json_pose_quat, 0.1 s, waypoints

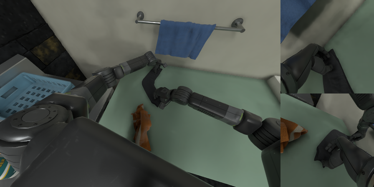R 411 69 19, 3 4 -100, 50 86 5, 38, tips 15 19 124, 21 73 125, 4 72 125, -12 73 122, -28 75 110. L 683 178 20, 10 -1 -99, -99 10 -10, 27, tips 15 -24 124, 21 -66 125, 4 -66 125, -13 -67 121, -28 -69 109. Base. Head 26 54. Camera 76 32 577, 49 25 -83, 43 -90 -2
{"right": {"position": [0.411, 0.069, 0.019], "rotation": [0.007, 0.261, 0.965, 0.024], "gripper": 0.038, "thumb": [0.015, 0.019, 0.124], "index": [0.021, 0.073, 0.125], "middle": [0.004, 0.072, 0.125], "ring": [-0.012, 0.073, 0.122], "little": [-0.028, 0.075, 0.110]}, "left": {"position": [0.683, 0.178, 0.020], "rotation": [0.036, -0.668, 0.742, -0.038], "gripper": 0.027, "thumb": [0.015, -0.024, 0.124], "index": [0.021, -0.066, 0.125], "middle": [0.004, -0.066, 0.125], "ring": [-0.013, -0.067, 0.121], "little": [-0.028, -0.069, 0.109]}, "base": [0.000, 0.000, 0.000], "head": [0.449, 0.949]}

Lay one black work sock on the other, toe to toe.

{"right": {"position": [0.413, 0.066, 0.039], "rotation": [0.004, 0.298, 0.954, 0.017], "gripper": 0.047, "thumb": [0.015, 0.016, 0.125], "index": [0.021, 0.077, 0.125], "middle": [0.004, 0.077, 0.125], "ring": [-0.012, 0.078, 0.122], "little": [-0.028, 0.080, 0.110]}, "left": {"position": [0.687, 0.179, 0.020], "rotation": [0.039, -0.668, 0.741, -0.044], "gripper": 0.044, "thumb": [0.015, -0.013, 0.124], "index": [0.021, -0.073, 0.125], "middle": [0.004, -0.074, 0.125], "ring": [-0.013, -0.074, 0.121], "little": [-0.028, -0.076, 0.109]}, "head": [0.446, 0.949]}
